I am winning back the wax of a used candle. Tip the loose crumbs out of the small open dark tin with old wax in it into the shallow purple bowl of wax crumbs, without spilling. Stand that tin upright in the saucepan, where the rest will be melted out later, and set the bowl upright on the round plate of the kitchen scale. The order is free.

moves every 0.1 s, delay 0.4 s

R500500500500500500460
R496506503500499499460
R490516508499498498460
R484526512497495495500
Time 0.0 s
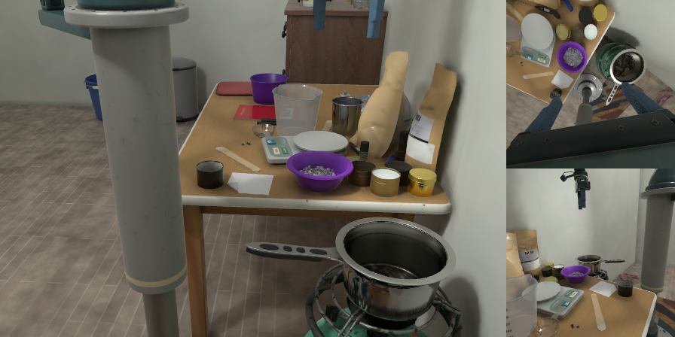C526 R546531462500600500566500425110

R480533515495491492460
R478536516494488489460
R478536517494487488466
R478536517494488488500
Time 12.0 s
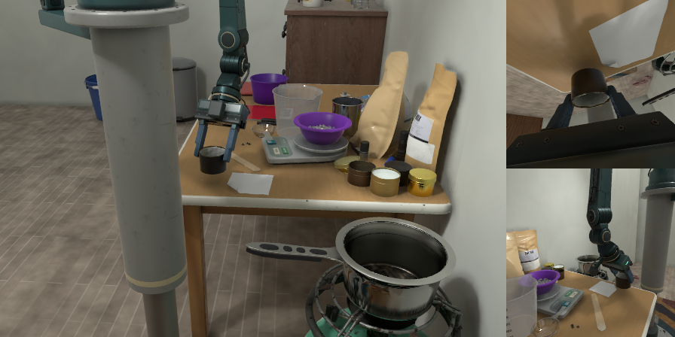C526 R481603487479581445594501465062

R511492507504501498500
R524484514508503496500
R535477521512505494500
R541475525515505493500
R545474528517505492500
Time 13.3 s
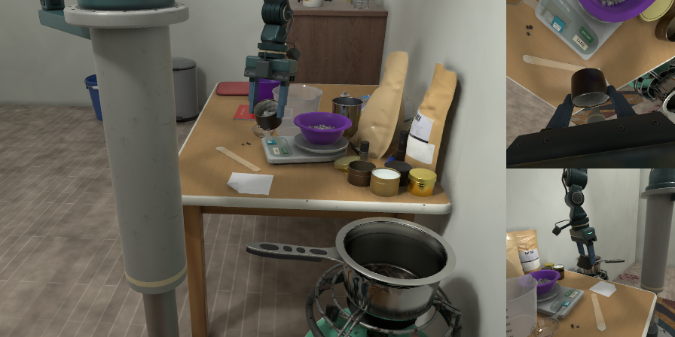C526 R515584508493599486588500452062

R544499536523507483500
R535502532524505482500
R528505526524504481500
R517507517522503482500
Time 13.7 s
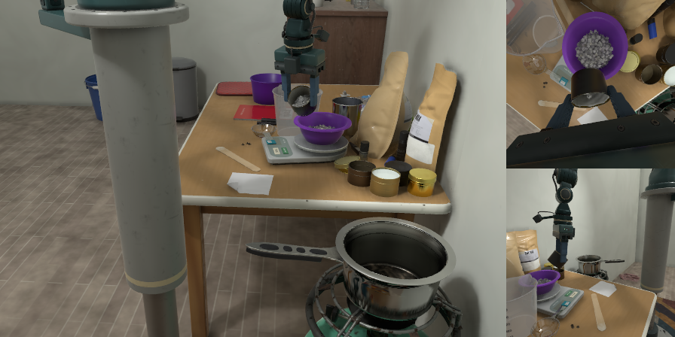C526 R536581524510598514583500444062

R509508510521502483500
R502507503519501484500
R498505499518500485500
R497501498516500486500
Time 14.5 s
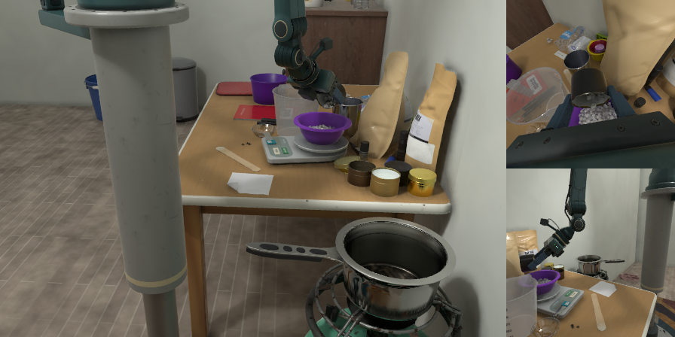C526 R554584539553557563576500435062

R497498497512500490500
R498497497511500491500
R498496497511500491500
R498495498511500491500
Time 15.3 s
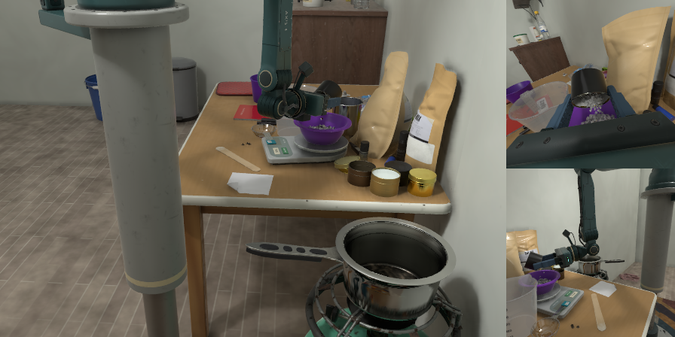C526 R552583537564512576576500435062

R499495499505500496500
R500497499502500498500
hold
hold
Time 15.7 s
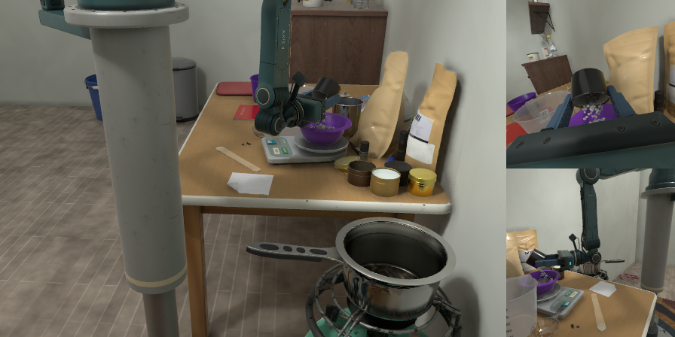C526 R551580536565493576576500435062

hold
hold
hold
R501499502495500505500
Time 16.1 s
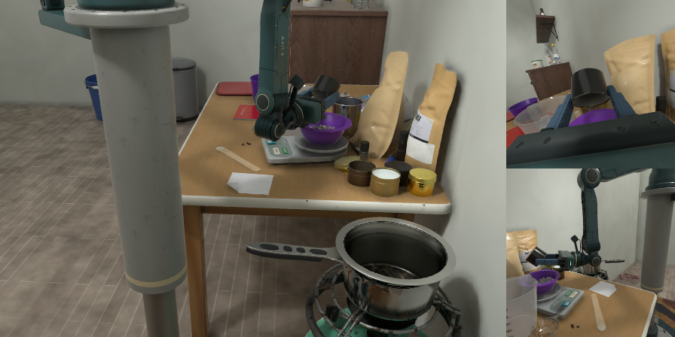C526 R551579535564486575576500435062

R503499503489500510500
R504498505484500515500
R504498505480500517500
R504498502482500515500
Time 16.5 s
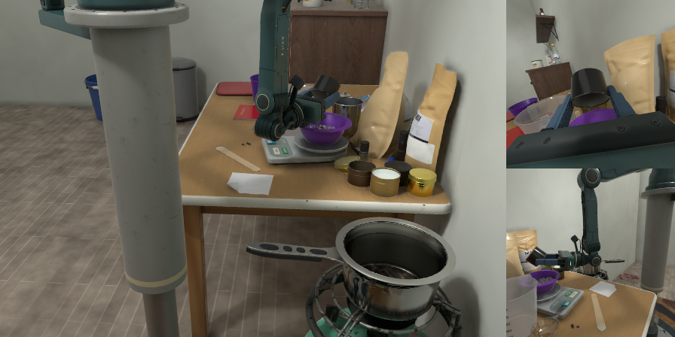C526 R551579535564487575576500435062

R503499499486500512500
R503499499488500511500
R505499491487500511500
R506499475485499513500
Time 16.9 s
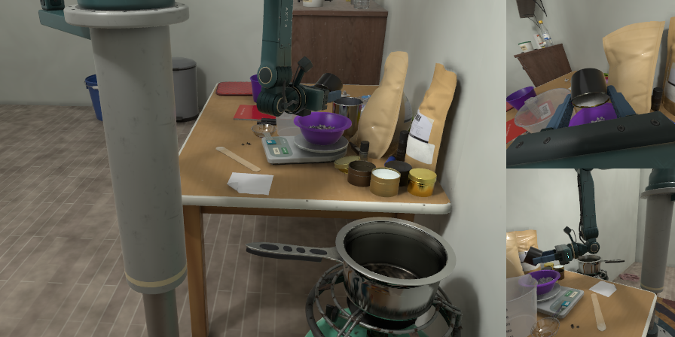C526 R553579537564515575576500435062

R506498460483499515500
R508497448482496515500
R508496440482493515500
R508496435481490514500
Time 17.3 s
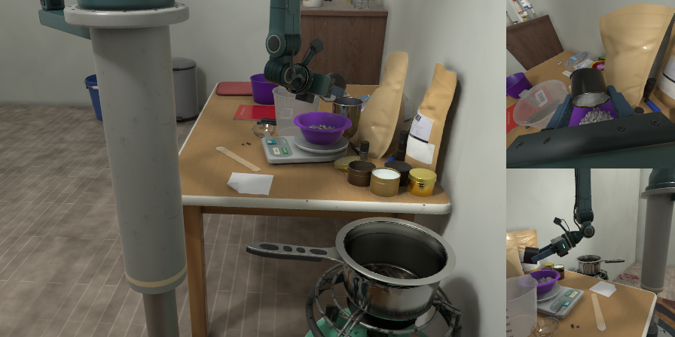C526 R554578535560540569576500435062

R507497434481489514500
R508500433480489513500
R507502431479488512500
R507505431477488511500
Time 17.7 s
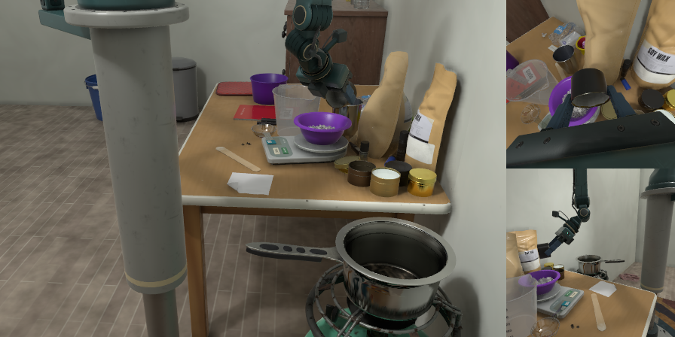C526 R557577515545568558579500439062

R506507430477488511500
R506510430476488510500
R506512430476489508500
R505514431476489507500
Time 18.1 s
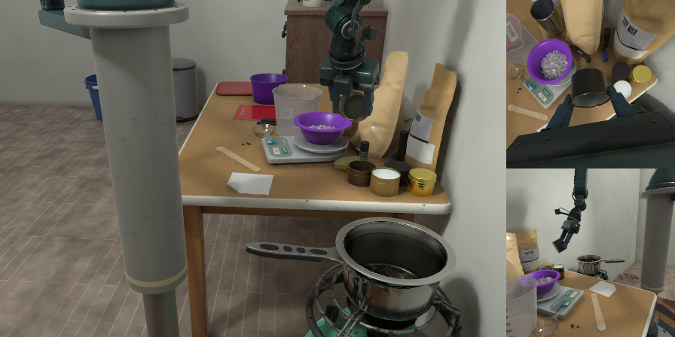C526 R560576487522588541588500453062

R505516430476488506500
R505517431476488505500
R505518432476489503500
R505520433476489502500
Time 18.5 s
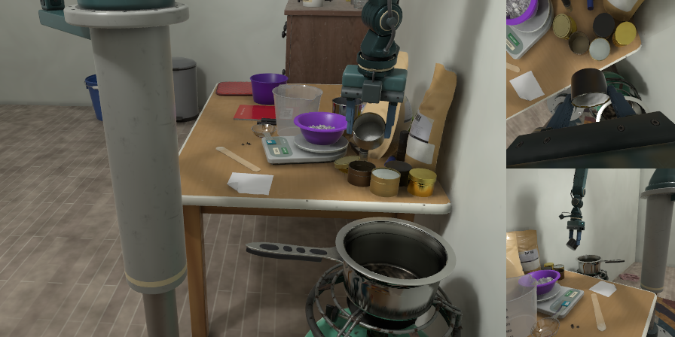C526 R562580459504599512595500469062

R505521437476489501500
R504521450477491501500
R503519466480494500500
R502515481484496499500
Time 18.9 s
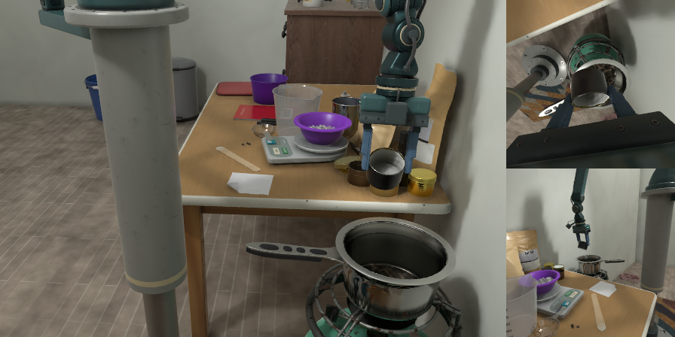C526 R564587430496598479599501486062

R501511492489498499500
R501506498494499499500
hold
hold
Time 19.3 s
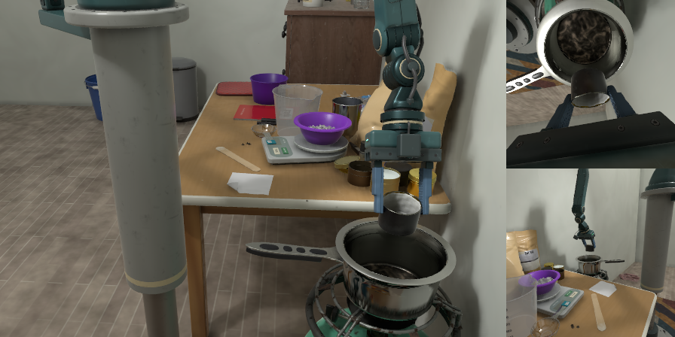C526 R565595409498587450600501498062

hold
hold
R502513500
R503528500
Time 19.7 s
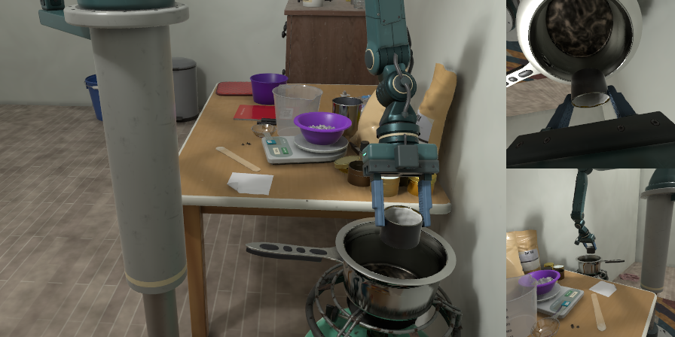C526 R566598406500581442600500500062

R501542499
R500548499499500500500
R500547500
R500542501500500500500
R500532501
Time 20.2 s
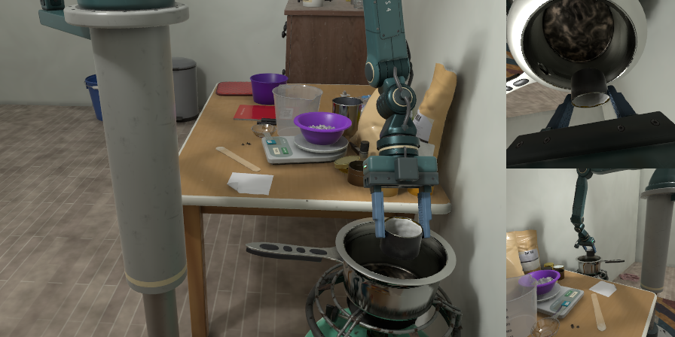C526 R566605406500581441600500500062

R500523500
R501514500
R500507500
R500503500
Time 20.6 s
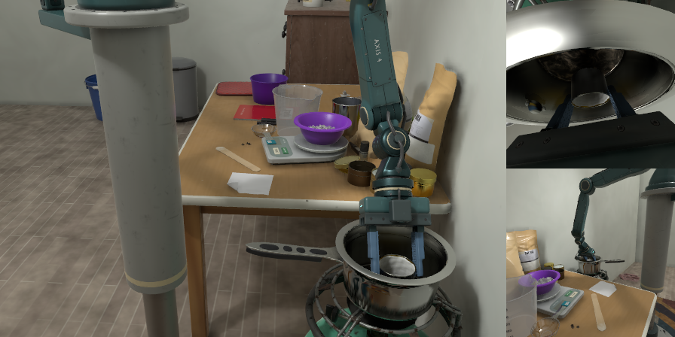C526 R566624406499581441600501499062

hold
hold
hold
R500499500500500500519
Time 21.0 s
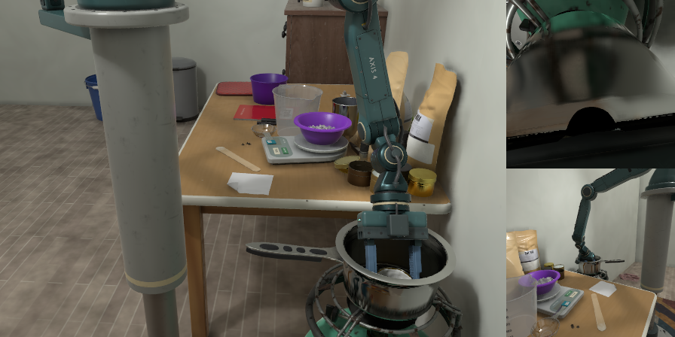C526 R566629406499581441600500499062

hold
R500500500
hold
R500497500
R500490500
R500479500
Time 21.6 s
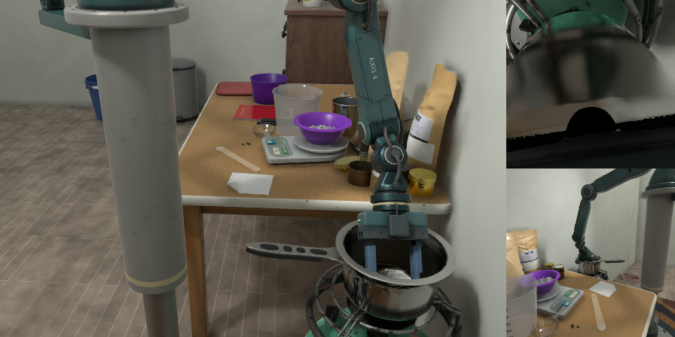C526 R566629406499581441600500499074

R500468500
R500458501
R500452502
R500451504
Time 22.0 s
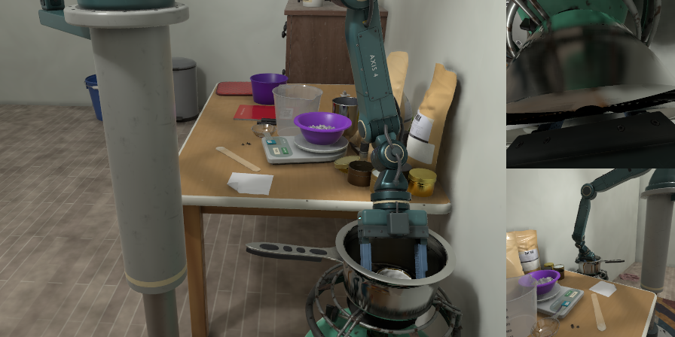C526 R566628406499581441600500499081

R500452507
R500458509
R500469509
R500482506
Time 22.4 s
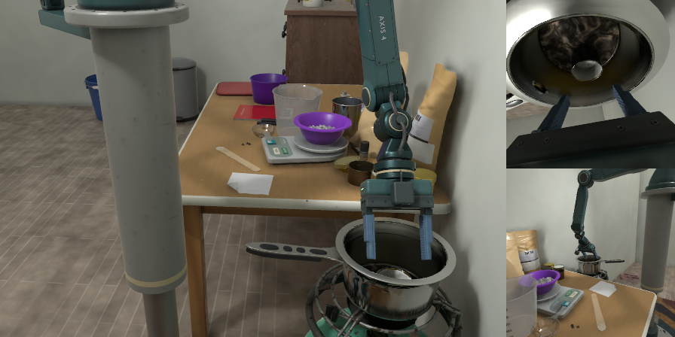C526 R566611407500581441600500500081

R500493502
hold
hold
hold
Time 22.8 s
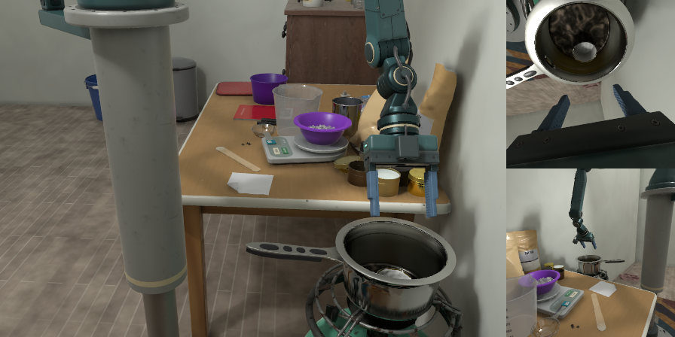C526 R566594410500581441600500500081

hold
hold
hold
hold
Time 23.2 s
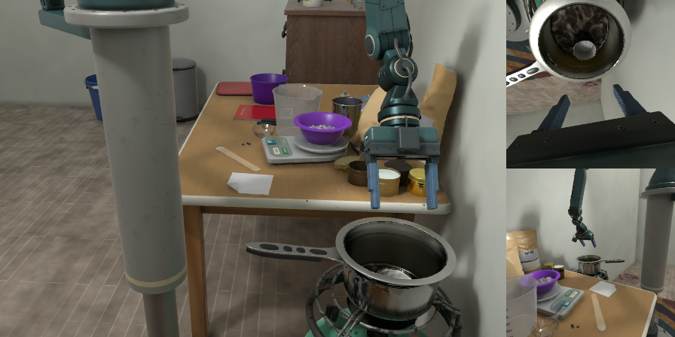C526 R566592411499581441600500499081

hold
hold
hold
hold
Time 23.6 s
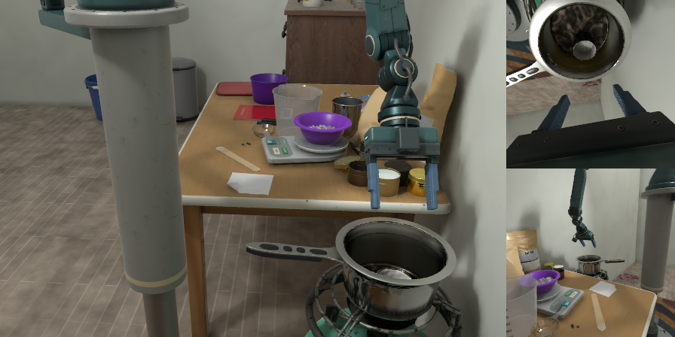C526 R566592411499581441600500499081

hold
hold
hold
hold
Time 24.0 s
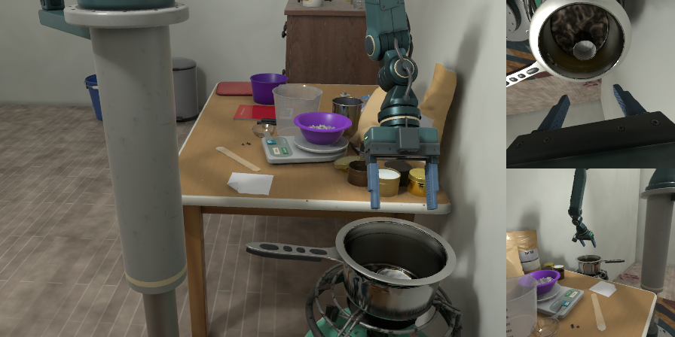C526 R566592411499581441600500499081

done
